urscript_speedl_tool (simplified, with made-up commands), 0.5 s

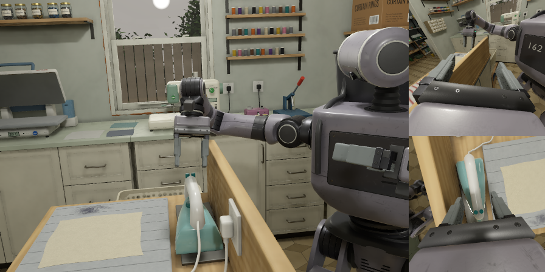R -48 293 893, -5 89 -45, -99 -11 -12, 62. L 258 193 577, -55 7 83, 79 37 49, 94. Camera 490, -1 24 97, 100 4 0

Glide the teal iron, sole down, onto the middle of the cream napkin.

right: speedl(in_tool([0.005, -0.004, 0.064, 0.00, 0.00, 0.00]), a=5)
right: rq_move(87)
left: speedl(in_tool([0.000, 0.000, 0.000, 0.00, 0.00, 0.00]), a=5)
left: rq_move(0)
